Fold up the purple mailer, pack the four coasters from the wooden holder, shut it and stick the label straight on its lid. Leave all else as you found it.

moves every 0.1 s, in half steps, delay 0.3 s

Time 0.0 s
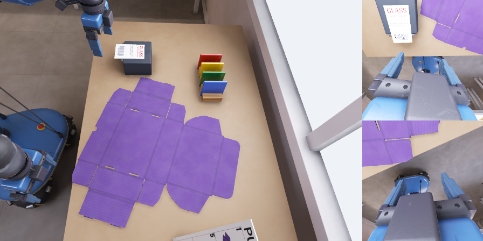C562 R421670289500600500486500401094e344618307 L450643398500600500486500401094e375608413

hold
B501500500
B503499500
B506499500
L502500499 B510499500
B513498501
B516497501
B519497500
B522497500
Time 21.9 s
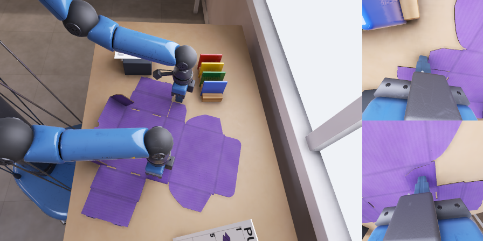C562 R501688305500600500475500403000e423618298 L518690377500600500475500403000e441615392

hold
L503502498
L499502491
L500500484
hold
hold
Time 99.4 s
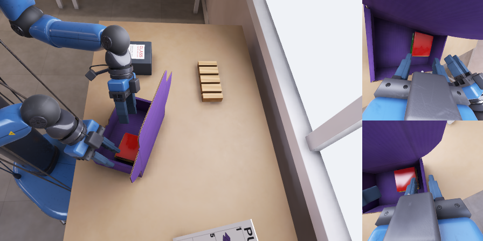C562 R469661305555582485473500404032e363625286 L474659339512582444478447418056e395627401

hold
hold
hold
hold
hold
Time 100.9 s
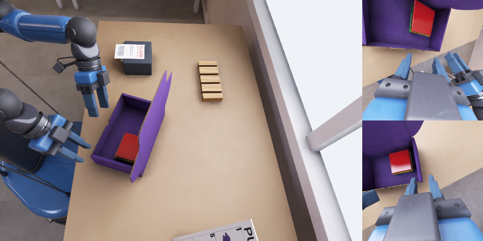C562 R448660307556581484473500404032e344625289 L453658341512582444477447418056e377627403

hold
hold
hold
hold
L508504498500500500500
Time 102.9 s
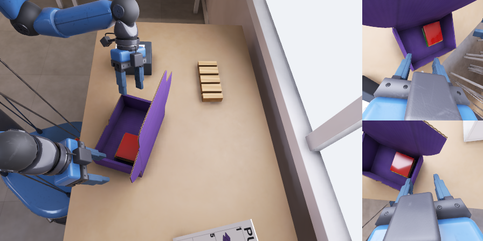C562 R467652293547587516536498407056e365627296 L479652361504585448428467439056e400624400

R523486480499464505500 L537488529507530484500
R523486480497466506500 L537488529507530484500
R524486477496466505500 L538488527507530484500
R525486479498464504500 L542488525507530484500
R528484477499468505500 L544488521505532485500
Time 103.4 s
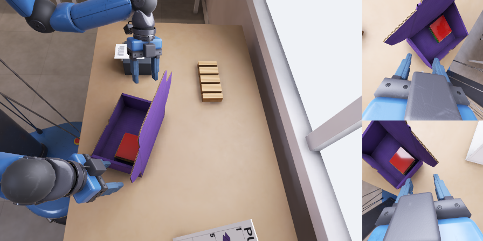C562 R473649288537589528563499422056e378626292 L488650369502588452410480460056e409622401

R534480471500474504500 L544488516504532484500
R531482470499482503500 L548486516505526485500
R516490484 L560484516504518491500
L556484514501510495500
R498498501500500500500 L531490510501504497500
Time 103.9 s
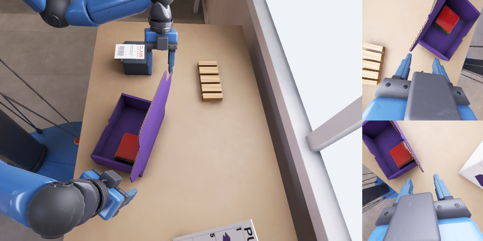C562 R482645281524590535583500444056e396621285 L500646375501590456401496488056e421616402

hold
hold
R500500500
hold
hold
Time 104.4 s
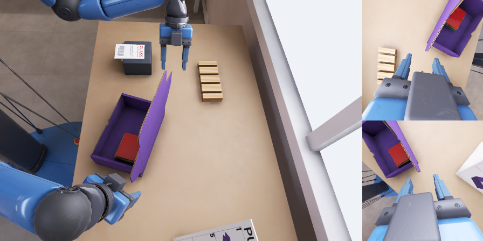C562 R483644280522591536584501446056e399619284 L509644377501591458400499495056e431610403

R502500499 L499500498
hold
R500500500
hold
hold
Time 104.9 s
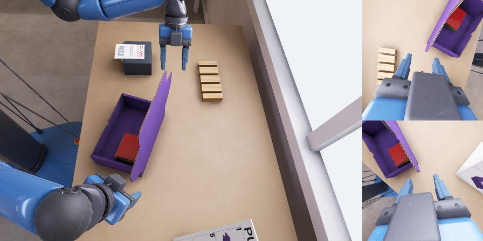C562 R483644280522591536584501445056e399619284 L509644377501591458400499495056e431610402

R507502540 L486504464
R515506574499500498500 L474508430501500497500
R513506575 L473508428
R509504560 L477504444
R501502534 L483502470
R494500513 L487500494
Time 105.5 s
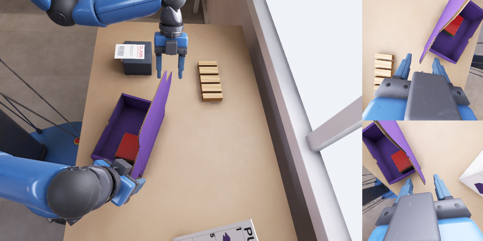C562 R486645292523591535584500445056e399620288 L505645366503591458400500495056e427613398

R493500504
hold
L498500501
R499498498500500500460 L498500501500500500460
R499498498500500500460 L500498500500500500460
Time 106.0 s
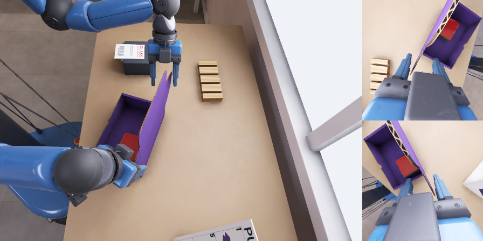C562 R485646297523591535584500445056e398621290 L503646362503591458400501495056e425614397

R500500500500500500460 L500498500500500500460
R500500500500500500460 L500500500500500500460
R500498500500500500461 L499500498500500500465
hold
R498500501
L499500503
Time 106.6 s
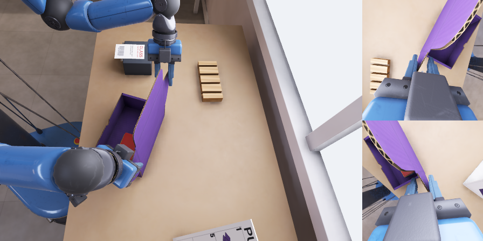C562 R485646297523591535584500445018e398621290 L503646362503591458400501495014e425614397

R497500499500504500500 L498500501500496500500
R496500500500516500500 L497500502500484500500
R495500503500530500500 L494500501500470500500
R493500504502536499500 L491500501500464500500
R491500505501536497500 L491500501499464498500
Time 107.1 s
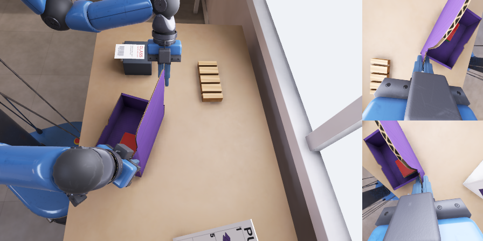C562 R485645297524591535583499444006e396621290 L502645362504591458400501493006e423615397

R491500505501536497500 L491500501499464498500
R492500507501536497500 L490500499499464498500
R492500507501536497500 L490500499498464497500
R492502507500536496500 L490500499498464497500
R492502507500536496500 L489502497497464495500
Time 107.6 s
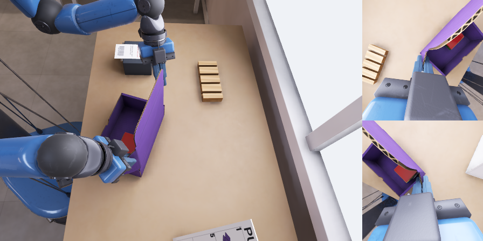C562 R483645299536590525560498420006e388624293 L500646361519590461408502461006e413620397

R491502508501534495500 L489502497495464496500
R492502509500534493500 L489502497495466496500
R492502509500536493500 L489502497494466494500
R492502509502534492500 L489502497494466494500
R492504509502532492500 L489504497494466494500
